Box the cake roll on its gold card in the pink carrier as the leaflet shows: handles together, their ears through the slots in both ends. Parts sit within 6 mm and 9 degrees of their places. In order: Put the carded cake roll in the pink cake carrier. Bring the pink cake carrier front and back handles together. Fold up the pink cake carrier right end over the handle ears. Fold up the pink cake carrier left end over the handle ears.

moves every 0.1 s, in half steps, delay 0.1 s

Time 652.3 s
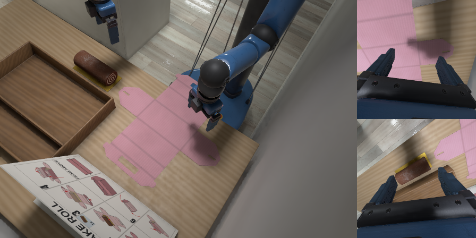C562 R458665417500600500554500416094e509630474 L538691352500600500554500416094e589654409

hold
R500494500 L500494500
R500480500e500482500 L500480500e500482500
R500464500e500464500 L500464500e500464500
R502458501e502458501 L502460501e502456501
R503468503e502466501 L502468501e502464501
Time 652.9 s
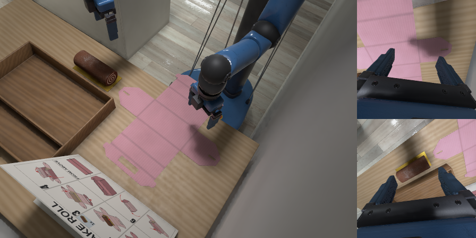C562 R458659417500600500554500416094e508626474 L538685352500600500554500416094e589651409

R502482501e502480501 L502482501e502480501
hold
hold
hold
hold
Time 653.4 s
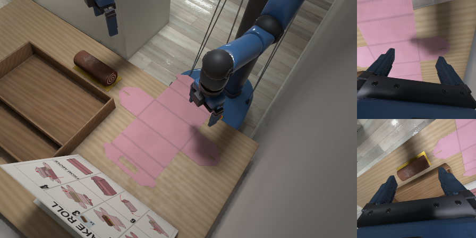C562 R458656417500600500554500416094e509622475 L538682352500600500554500416094e590646410

hold
B502500501
B505498503
B510497505
B516496507
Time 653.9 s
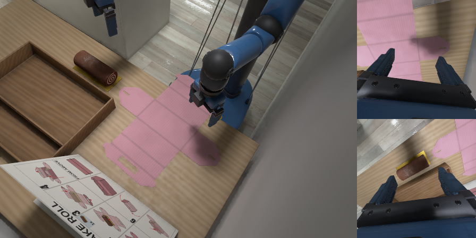C562 R458656416500600500555500416094e508622474 L538682352500600500555500416094e589646409

B521495510
B524494512
B527493513
B529492514
B530492515
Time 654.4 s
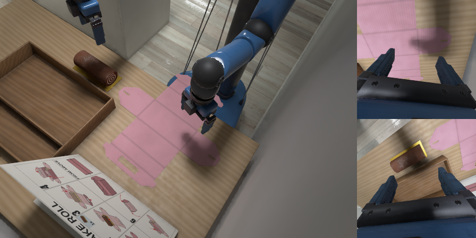C562 R448656406500600500558500419094e497622466 L531682345500600500558500419094e581646405

B530492515
B530492515
B530493515
B528493514
B525494512
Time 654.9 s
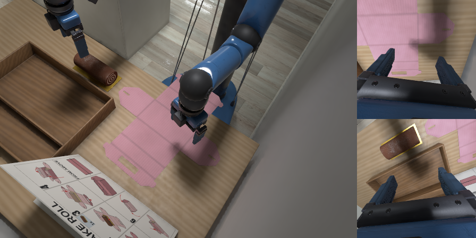C562 R437656392500600500563500422094e483622455 L524682335500600500563500422094e570646398

B521495510
B517496508
B512496506
B507498504
hold
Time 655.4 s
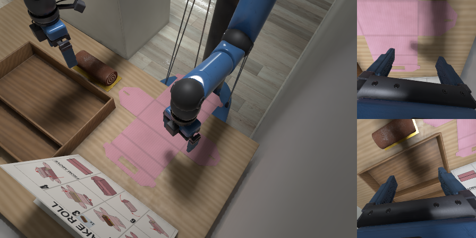C562 R431656383500600500565500424094e473622447 L519682330500600500565500424094e562646394

hold
R506506508500486500489 L501500517499512502500
R510516516500472500500 L497504537496528502500
R512528526500456500500 L492506557496542502500
R514536533500444500500 L491508574493554502500
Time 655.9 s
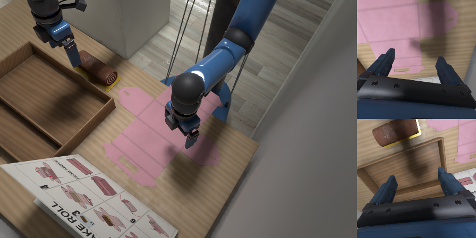C562 R432658385500600500576500435086e474623448 L519683335499600498554499416094e563647397

R515540537500436500500 L490508584493562502500
R518542537500434500500 L489510589493566502500
R520542538500432500500 L489510589493568505500
R518542537500432500500 L490510590493568505500
R518542537500432500500 L490510590493566502500
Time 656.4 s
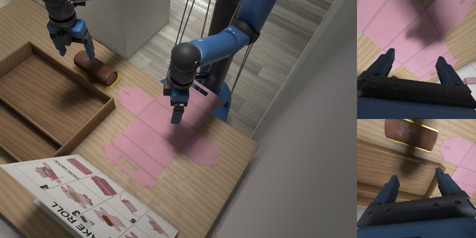C562 R437670395500600500600500491083e479633457 L516685358494600493496493400094e573651414

R518542537500432500500 L487512590493566502500
R518542537500432500500 L487512590495568503500
R517544536500432500500 L489510591495568503500
R516544533500432500500 L489510591495566503500
R516544530500434500500 L489510591493566505500
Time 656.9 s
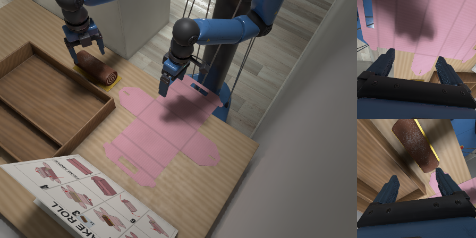C562 R442683406500600500581500558083e487642470 L513689386486599492432485428094e589652426

R514548526500444500500 L489510591493568505500
R510554522502460501500 L489512589495566503500
R507556517502478501500 L490510581496558502500
R505552510 L490508569496550502500
R502532504 L493506550497538503500
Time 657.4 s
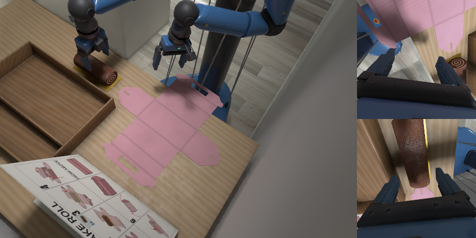C562 R445696411500600500558500581083e491645475 L510691407481598495406480474094e598651426

L494504532499522502500
L497502516500510500500
hold
hold
R495516503498500499497
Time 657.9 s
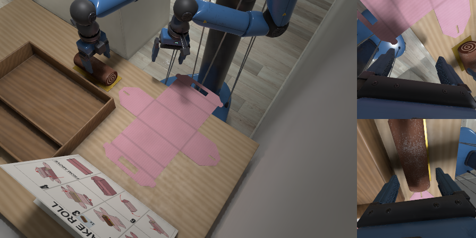C562 R445699411500600500559500581083e491646476 L509692413479598497403479489094e599650424

R488534505498500499496
R485542508
R486542509
R489542509499500502497
R491540508
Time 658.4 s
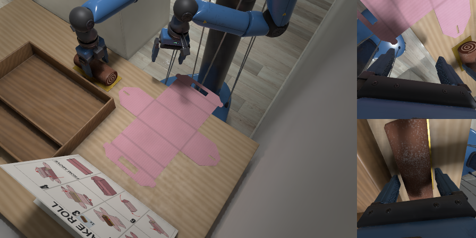C562 R442708413500600500559500581076e490646476 L509692413479598497403479488094e599650424

R491536508500500500497
R489532506
R493518505500500500497
R499504502
hold
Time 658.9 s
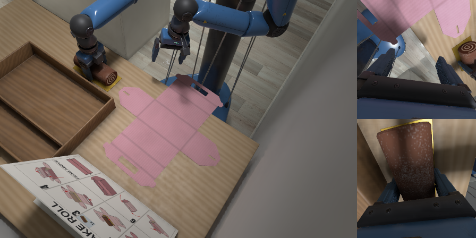C562 R439716415501600500559500581071e489645476 L509692413479598497403479488094e599650424

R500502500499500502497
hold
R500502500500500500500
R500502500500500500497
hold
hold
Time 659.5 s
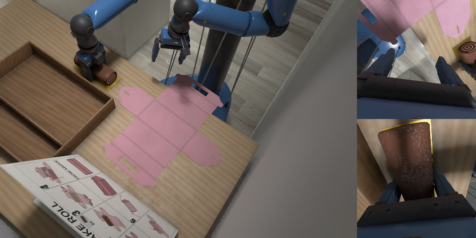C562 R439716415500600499559500581067e489645477 L509692413479598497403479488094e599650424

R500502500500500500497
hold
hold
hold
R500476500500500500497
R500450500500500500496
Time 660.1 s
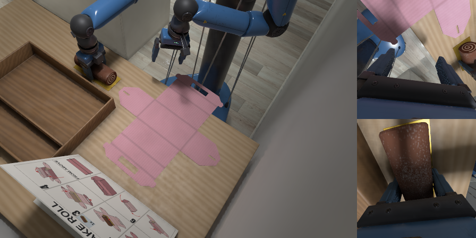C562 R440716415500600500559500581064e489645476 L509692413479598497403479488094e599650424

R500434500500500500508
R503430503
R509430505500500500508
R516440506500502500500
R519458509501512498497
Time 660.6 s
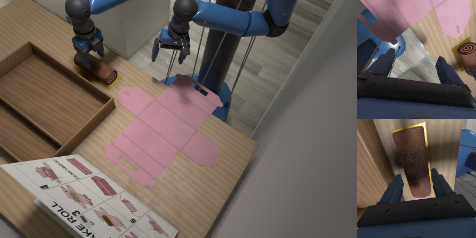C562 R441698415500600499559501581064e490646478 L509692413479598497403479488094e599650424

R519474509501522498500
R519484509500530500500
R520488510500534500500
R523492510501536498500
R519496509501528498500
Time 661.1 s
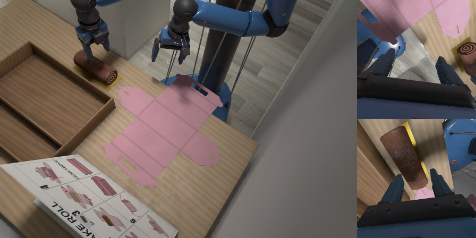C562 R447692418500600499579500561061e494648481 L509692413479598497403479488094e599650424

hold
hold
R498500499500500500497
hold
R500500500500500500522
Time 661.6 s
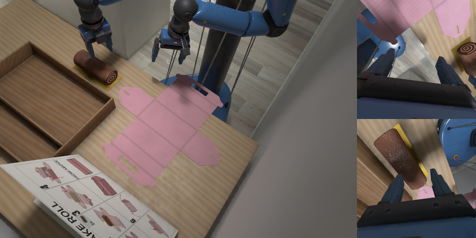C562 R448692418500600500583500556061e494648482 L509692413479598497403479488094e599650424

R497506495500490500500
R493516486500476500500
R490522478500468500500
R487524475500464500500
R487522478500466500500
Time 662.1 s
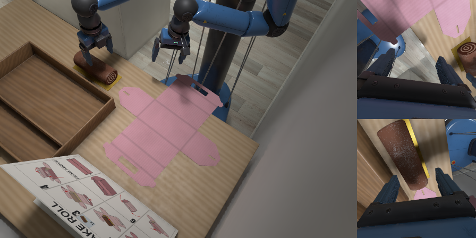C562 R446696415501600500571500571083e493647479 L509692413479598497403479488094e599650424

R492518482499472502500
R495510490499484502500
hold
R500500500
R500500500500500500500
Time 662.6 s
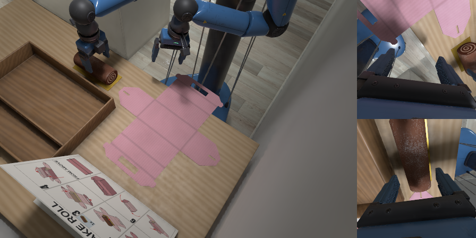C562 R444699412500600500558500582083e491646476 L509692413479598497403479488094e599650424

R500500500500500500497
R496514505
R492530509
R488540511
R488542511500498500496
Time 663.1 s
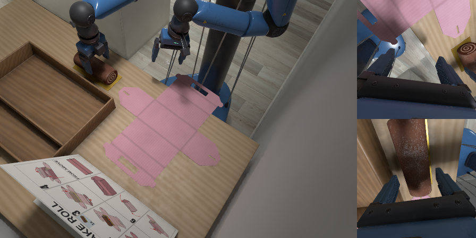C562 R443703413500600500558500582081e491646477 L509692413479598497403479488094e599650424

R489540509500498500497
R488540508
R489538506500500500497
R491534508
R493522505500500503497
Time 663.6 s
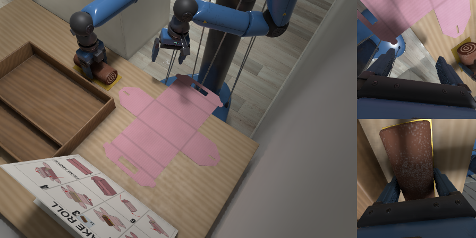C562 R440714415501600500557499582074e489646477 L509692413479598497403479488094e599650424

hold
R502504501500500500500
R502504501500500500497
hold
hold
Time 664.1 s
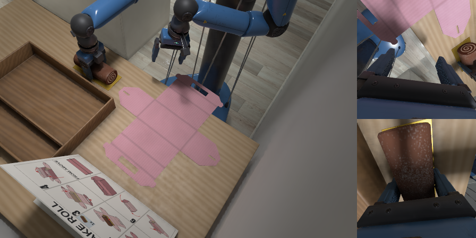C562 R439716416499600500557500582070e489646477 L509692413479598497403479488094e599650424

R502502501500500500497
hold
hold
R500502500500500500497
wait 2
R500502500500500500497
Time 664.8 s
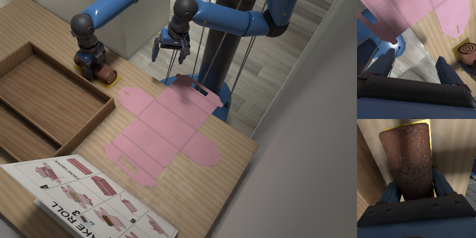C562 R439716416499600500557500582065e489646477 L509692413479598497403479488094e599650424

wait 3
R500502500501500498497
hold
hold
R500496500
R500488500
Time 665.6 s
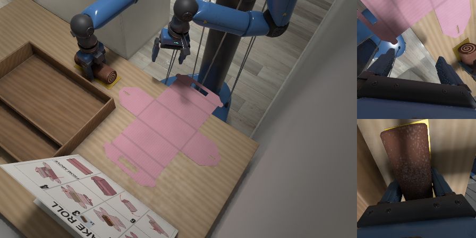C562 R439716416500600501557500582062e489645477 L509692413479598497403479488094e599650424

R500476500
R500464500499500502497
R500450500499500502508
R503438500
R506432502
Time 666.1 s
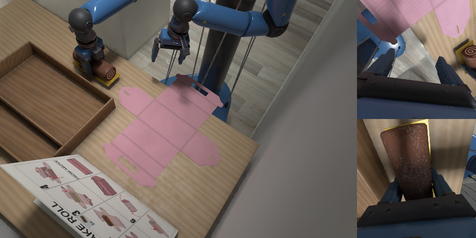C562 R439709416499600500557500582062e490646478 L509692413479598497403479488094e599650424

R510434504501502498500
R516446506501510498500
R522462508500518500500
R523476510500526500500
R522484508500534500500
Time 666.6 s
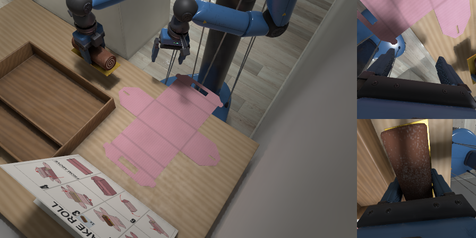C562 R443694417500600500563500578061e492647479 L509692413479598497403479488094e599650424

R522488508500538500500
R525492508500536500500
R526494510500536500500
R528494511500538500500
R531496514500538500500
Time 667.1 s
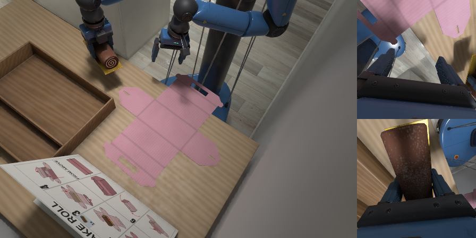C562 R449692419499600500585501552061e496649483 L509692413479598497403479488094e599650424

R532498512500536500500
R530498511500534497500
R526496510498532499500
R520498510500526500500
R515498508500518500500
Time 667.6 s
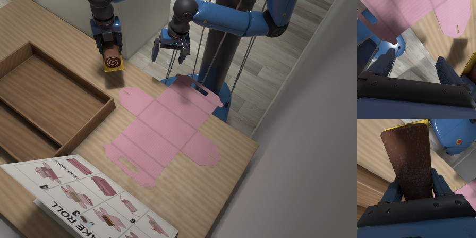C562 R458691423500600500598500518061e501650488 L509692413479598497403479488094e599650424

R509498502
R503498500500502500500
hold
hold
B500500503
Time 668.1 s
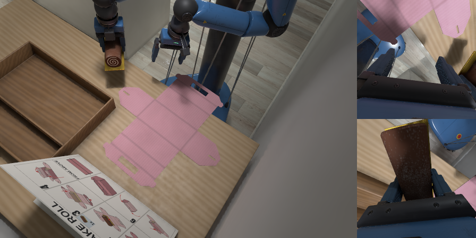C562 R459691423500600500599500512061e501651489 L509692413479598497403479488094e599650424

B501499511
B503498522
B505498533
B506497543
B507496553
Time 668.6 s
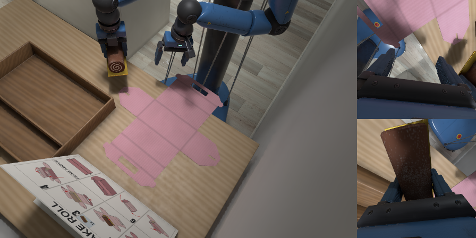C562 R462691415500600500598500520061e499651485 L513692409480598496404479481094e601650426

B507496561
B508496568
B509495573
B510495576
B510495577
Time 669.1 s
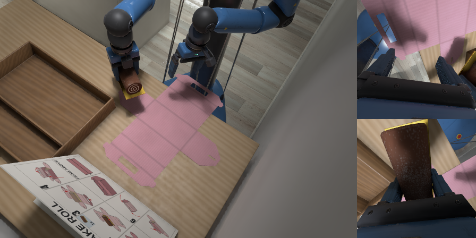C562 R477691388500600500589500546061e494651464 L528692396482598490413479455094e608650438

R500498500 B510495576
B510495575
B509496571
B508496565
B507496557
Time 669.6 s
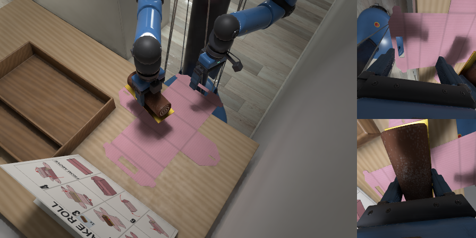C562 R497691368500600500574500567061e493651448 L544692389485598486427479435094e611650448

B506497549
B505498539
B504498528
B502498517
hold
